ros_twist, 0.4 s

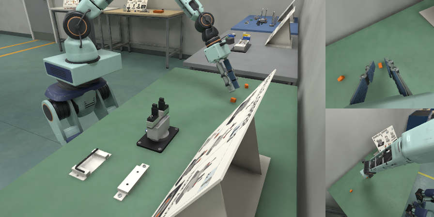R 614 292 76, 56 -2 -83, -3 -100 0, 36. Base. Camera 919 -599 455, -53 70 -48, 80 60 0

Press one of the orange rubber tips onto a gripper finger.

twist: {linear: {x: 0.001, y: 0.002, z: -0.012}, angular: {x: -0.02, y: -0.02, z: 0.03}}
gripper: {position: 0.037}
cmd_vel: {linear: {x: 0.000, y: 0.000}, angular: {z: 0.000}}
